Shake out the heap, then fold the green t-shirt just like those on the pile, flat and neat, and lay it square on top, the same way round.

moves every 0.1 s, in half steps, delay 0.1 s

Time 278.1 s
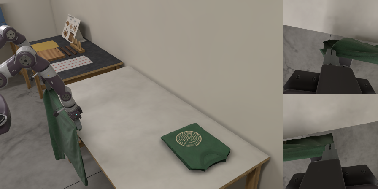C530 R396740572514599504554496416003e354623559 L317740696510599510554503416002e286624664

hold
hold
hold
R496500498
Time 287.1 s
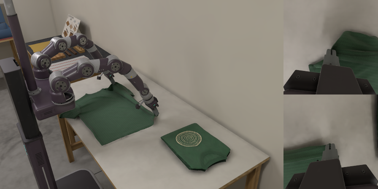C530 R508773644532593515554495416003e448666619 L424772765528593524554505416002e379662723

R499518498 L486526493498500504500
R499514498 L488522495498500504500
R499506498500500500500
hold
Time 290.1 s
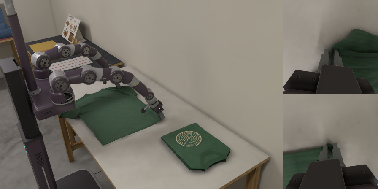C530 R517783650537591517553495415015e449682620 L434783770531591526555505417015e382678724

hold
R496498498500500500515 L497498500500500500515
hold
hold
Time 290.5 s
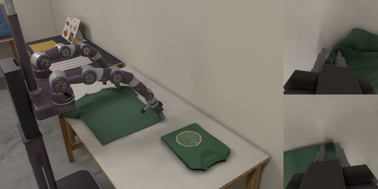C530 R517783650537592517553495415030e449682620 L434783770531591526555505417030e382678724

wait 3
R495468488 L489468499
R490438479 L477438498
R483424478498500501500 L472424495
R476426479498498504503 L471428488497502503500
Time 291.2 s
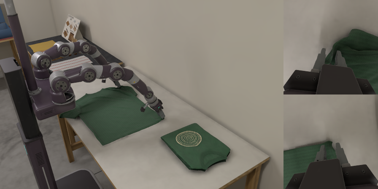C530 R516775647537592517553495415030e449669619 L432775770531591526555505417030e380666724

R471428482497498505500 L471430482495504504500
R468432485497498505500 L472432480495504507503
R464434483497496508500 L472432477495502507500
R461432483497496508500 L472434474494502505500
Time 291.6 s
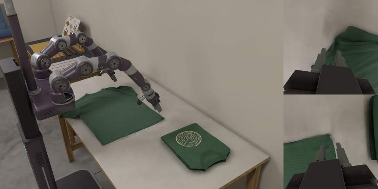C530 R509759643532593516555495417033e446653617 L425758766528593523553505415033e377650722

R457434484498498507500 L471434473494504505500
R456436486498498507500 L468436469495504507500
R456436486497498505500 L470438468497502505500
R454438487495498507503 L471438467495502504500
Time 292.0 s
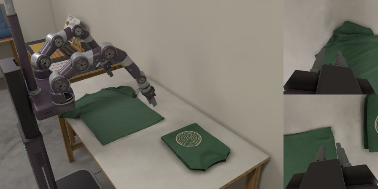C530 R501746641529595515556496418033e440638615 L420746761526595520551504414033e373636718

R450440488497496508500 L471440467494502505503
R448442489 L470442465494502505500
R448442489497498505500 L470442463497504505500
R445442489497498505500 L471442461497504505500
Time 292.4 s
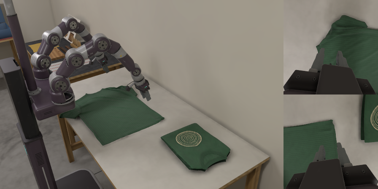C530 R489732638524596513558496419036e432625613 L413732752523596517549503413036e367624712

R445444489498498507500 L473444460495502504500
R445444492498498507500 L473444460495502504500
R444444493497498505500 L472444458495502504500
R444446493497498505503 L472446458497502505500
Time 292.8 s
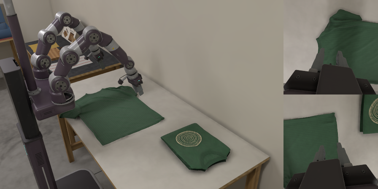C530 R479722637521597512560497420036e421614610 L408722745521597514548503412036e360614704

R441446493498498504500 L473448457497502505500
R445450495498498504500 L474452459495502504500
R465470496 L483470472
R487488498500500503500 L494488490
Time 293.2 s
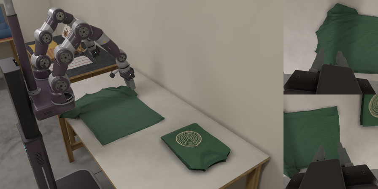C530 R468712635519598511561497421039e412607608 L402712736518598512547502412036e354607697

hold
hold
hold
hold
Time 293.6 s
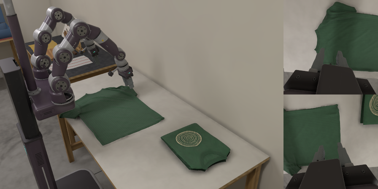C530 R468711636517598511561498421039e412607608 L403712736518598511547502412036e354607697

hold
R496496498 L497496497
hold
hold
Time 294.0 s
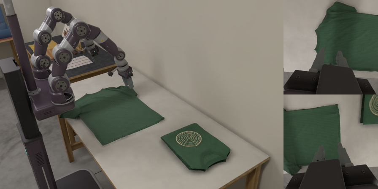C530 R467711635518598511561498421039e411606607 L402711736518598511547502412036e354607696

hold
B497499500
B487497500
L495498497 B474495500
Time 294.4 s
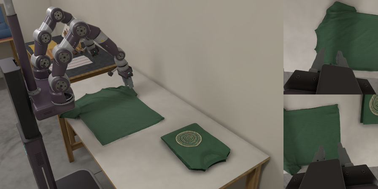C530 R467711635517598511561498421039e410606606 L402712735518598511547502412036e353607695

B461492500
B451489499
B444488499
B441487499
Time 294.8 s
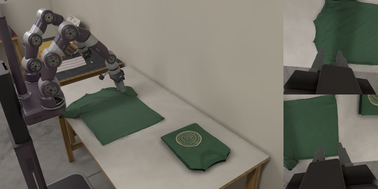C530 R451711619518598511561498421039e394606591 L386711719518598511547502412036e338607680

B442487500
B447488500
B454490500
B464493499
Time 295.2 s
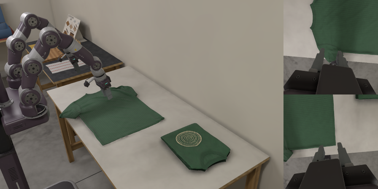C530 R434711601518598511561498421039e379607574 L369711702518598511546502411036e322607663

B477495500
B491498500
hold
R507504508
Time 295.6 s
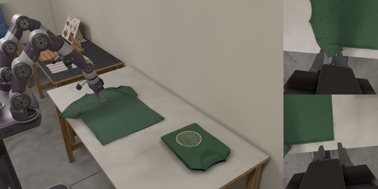C530 R430711598518598511561498420039e374607570 L365711698518598511546502411036e317607659

hold
hold
hold
hold
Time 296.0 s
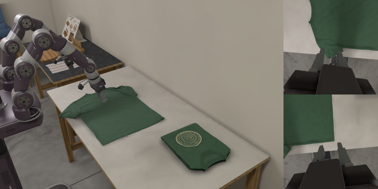C530 R430711598518598511561498420039e374606570 L365711698518598511546502411036e317607659

hold
hold
hold
R493516495497486500500 L491516487500514503500
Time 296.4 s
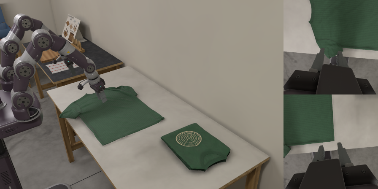C530 R430711598517598511561498420039e374607570 L365711699518598511546502411036e317607659

R489534491496470501500 L483532475501530504500
R489542491494464502500 L483540472501536504500
R492542491494466502500 L485540473500534506500
R492544494494466502500 L485542476501534507500
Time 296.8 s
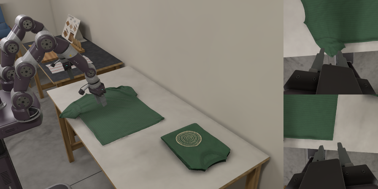C530 R428720596513599511578496437039e379610571 L362720693516598507524503403036e320610661

R492544494496464501500 L485542476500534506500
R491542492496466501500 L483542475500534506500
R489542491493466501500 L485542476501536504500
R491542492493466501500 L486542478501536504500
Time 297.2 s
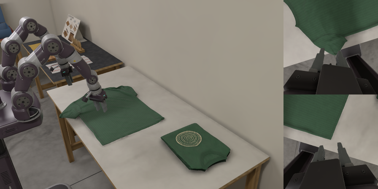C530 R427730595509599509592495460039e384616573 L360729688513599504497504400036e323614663

R492544494494464502500 L486542481501534507500
R492544494496464501500 L486542481501534507500
R492544494496466501500 L486542481500534506500
R492542494494466502500 L486542481500534506500
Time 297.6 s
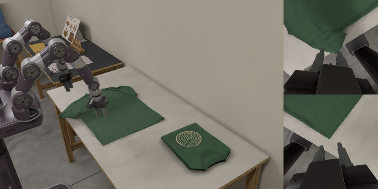C530 R425741594504600507599496490039e390622575 L357741684508600501468504405036e328619665

R492544494494466502500 L487542482501534504500
R493544492494466500500 L488544484501534504500
R493544492494466500500 L487544485500534506500
R493544495496466501500 L487544485500534506500
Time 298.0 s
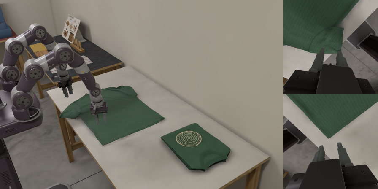C530 R424750592502600504599497513039e395629578 L355749681505600500447502415036e333627667

R493546495494466502500 L487544485501534504500
R493546495494466500500 L487546485501534504500
R493550495496468498500 L488548486501532504500
R495558497499472498500 L487558485500528503500
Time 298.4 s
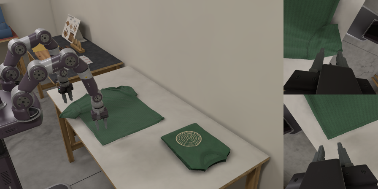C530 R423762592500600500592499540039e399638581 L352762678500600500425500434036e338635669

R495566497502476496500 L488566486500524500500
R496570495503480492500 L488570486500520500500
R496566495503482492500 L489566488502518499500
R497540497502488496500 L491540492502512499500
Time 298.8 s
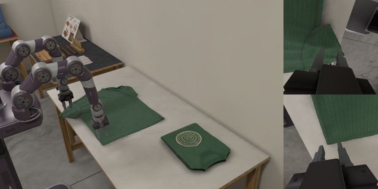C530 R422776591504600502585496553039e403651582 L350776675500600500417500444036e343649671

L495510497
hold
hold
hold
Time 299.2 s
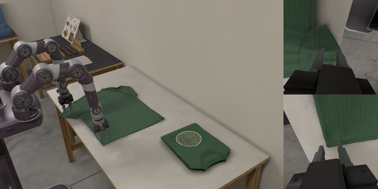C530 R422777591504600503584495554039e404652582 L350777675500600500416500446036e344651671

hold
R501500502 L501500502
L501500502
R498500501
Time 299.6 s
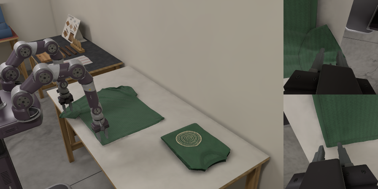C530 R423778591504600503584495554039e404653582 L350777675500600500416500446036e344651671

hold
hold
hold
R499508498 L498508501
R497518497 L498518504
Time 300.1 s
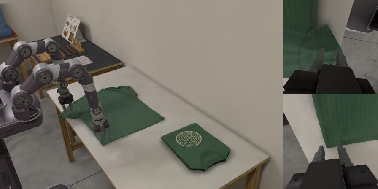C530 R423778591504600503584495554039e404654583 L350777675500600500416500446036e344651671

R497522497 L498522504
R497520497 L500520503
R497520497502500499500 L498520501
R495520497 L498518501
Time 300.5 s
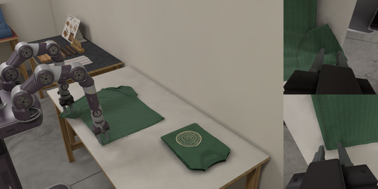C530 R423784591504600503584495554039e405658583 L350783676500600500416500446036e345656673

R495512497 L497512500
L498502501
hold
hold
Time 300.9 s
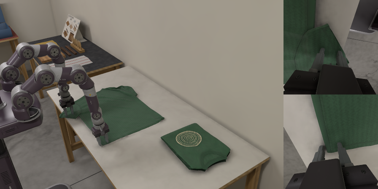C530 R422785591505600503584494554039e404660582 L350785677500600500416500446036e345658673

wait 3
R499500498 L499500498
R499502498 L499502498
L499504498
R497500500500500500492 L499502498499500498492
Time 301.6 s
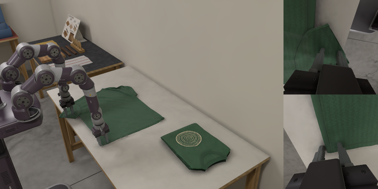C530 R422786591505600503584494554039e404660582 L350785677500600500416500446036e345659673

R498500501 L497502500
hold
R499500498500500500497 L497502500500500500500
hold
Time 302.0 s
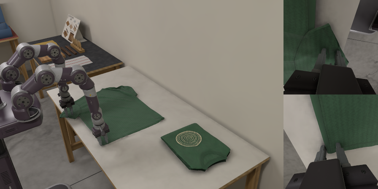C530 R422786591504600503584495554028e405661582 L350785677500600500416500446028e345659674

R499502498
R497502500500500500492 L499502498500500500492
R497500500
R497502500500500500497 L497502500500500500497
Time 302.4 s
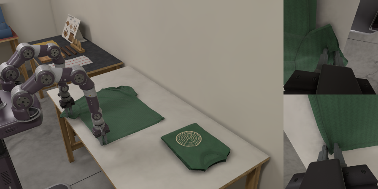C530 R422786591505600503584494554017e405661582 L350785677501600500416500446017e345659673

hold
hold
hold
R496502498500500500493 L499500498500500500493
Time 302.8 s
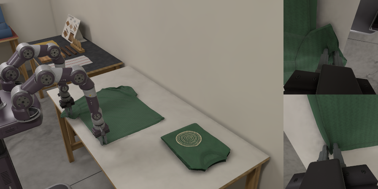C530 R422786591505600503584494554018e405661582 L350785677501600500416500446017e345659673

hold
R496502498501500502497 L497502500500500500497
hold
R496502498498500501497 L499502498500500500497
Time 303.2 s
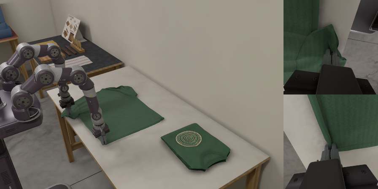C530 R422786591505600504584494554007e404661582 L350785677501600500416501446006e345659673

hold
hold
hold
R499502498500500500497 L497500500500500500497
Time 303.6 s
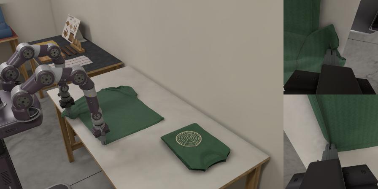C530 R422786591505600503584494554003e405661582 L350785677501600500416500446002e345659673

hold
L499502498
hold
hold
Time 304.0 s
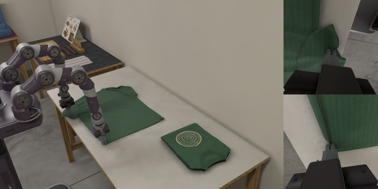C530 R422786591505600503584494554003e405661582 L350785677501600500416500446002e345659673

hold
R493494495498500504500 L495492497
R489486494497500505500 L492484494500502503500
R489482494497502505500 L490480495
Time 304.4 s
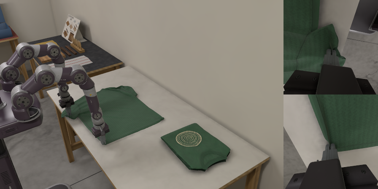C530 R421785590503600502584497554003e405659582 L349784676500600500416500446002e344657673

R488482492497502505500 L490478495
R484486490497500505500 L485486492
R481494487 L482494489
R480498486 L481496487
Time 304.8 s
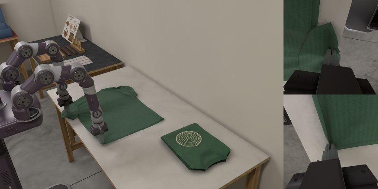C530 R418783588500600500584500554003e405657582 L346781674499600500416499446002e343654672

R478498487 L481496487
R478498487 L481496487
R480498486 L481498487
R478498484 L482498489
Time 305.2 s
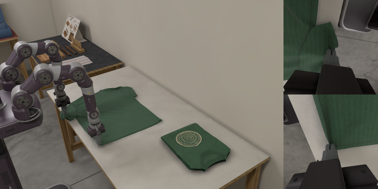C530 R414782586500600500584500554003e404656581 L343781672499600500416499446002e343654672

R480498486 L482496489
R478498487 L480496489
R480498489 L480498489
R478498487 L481498487
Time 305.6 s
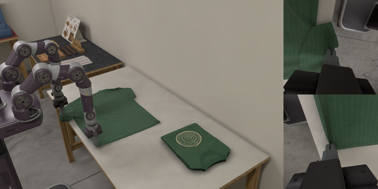C530 R410782583500600500584500554003e403655580 L339780670499600500416499446002e342654672

R481498487 L482496489
R488498492 L488498492
hold
hold
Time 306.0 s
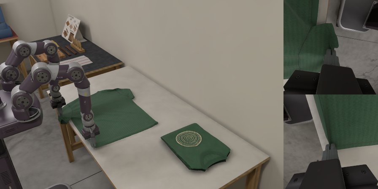C530 R408782581500600500584500554003e403655579 L337780668499600500416499446002e342654672

hold
hold
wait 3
B498500500
B489500500
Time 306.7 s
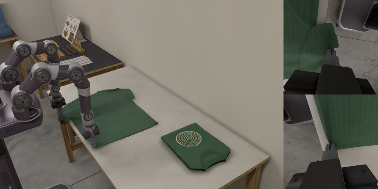C530 R408782581500600500584500554003e402655579 L337780668499600500416499446002e341654671

R496498498 B475500499
Re499502498 Le509502508 B465500499
B466500499
B477500500
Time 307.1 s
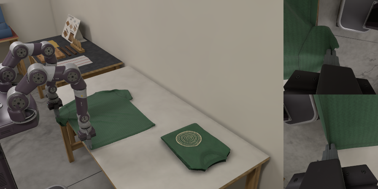C530 R398782575500600500584500554003e391655572 L328780662499600500416499446002e332654665

hold
hold
hold
hold
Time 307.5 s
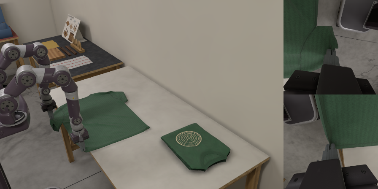C530 R395782573499600500584501554003e390655571 L325780660499600500416499446002e330654664

hold
hold
hold
hold
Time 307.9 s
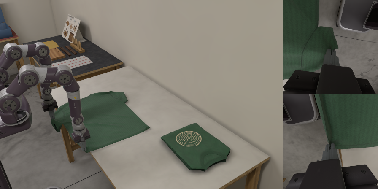C530 R394782573500600500584500554003e390655571 L324780660500600500416500446002e330654664

hold
hold
hold
hold
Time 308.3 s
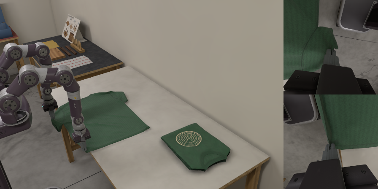C530 R395782573499600500584501554003e390655571 L325780660499600500416499446002e330654664

L492498497
L486498496
L485498495
L483498493
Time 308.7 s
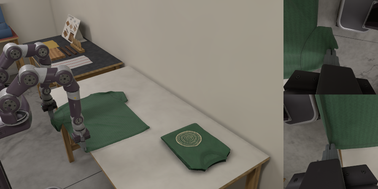C530 R395782573499600500584500554003e390655571 L323780660499600500416499446002e330654665

L483500493
L485500495
L489498496
hold
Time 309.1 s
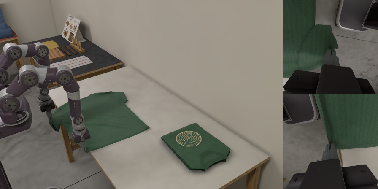C530 R395782573499600500584500554003e390655571 L320780659499600500416499446002e329654665

hold
hold
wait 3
R499490498 L504482502
R499480498 L511464506
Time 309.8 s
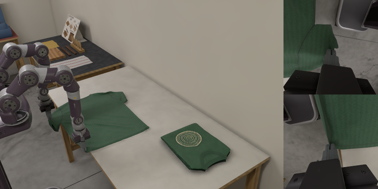C530 R395781573500600500584500554003e390654571 L320779659499600500416499446002e329653665

R500478500 L516458510
R498478501 L516462510
R501480502 L519462513
R501480502 L520462511
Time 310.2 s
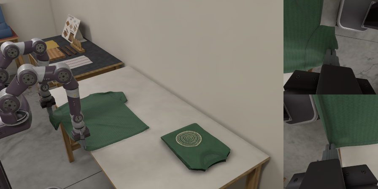C530 R395777573500600500584500554003e389650571 L324771661499600500416499446002e327643663

R503480500e486486496 L522464513e499480496
R504482502e485486495 L523468514e498468494
R504484502e489488496 L524470516e495472494
R505484503500498500500 L529470518
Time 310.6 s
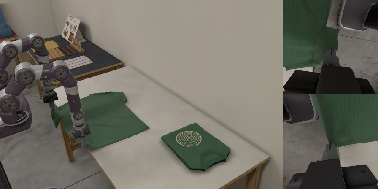C530 R396774574500600500584500554003e386647570 L329764664499600500415499447002e326636662

R507484505 L531474518502498499500
R508486506500500500500 L533478519
R512488508 L533480519500500500500
R516488510 L534482521
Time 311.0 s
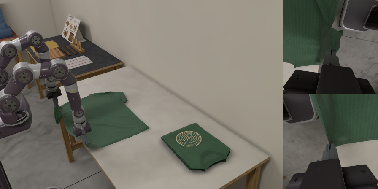C530 R399771575500600500584500554003e386645570 L337758669500600500416500446002e326632661

R518488511 L534482521
R519490513 L534484521
R520492511 L534486521
R520492511 L534488521
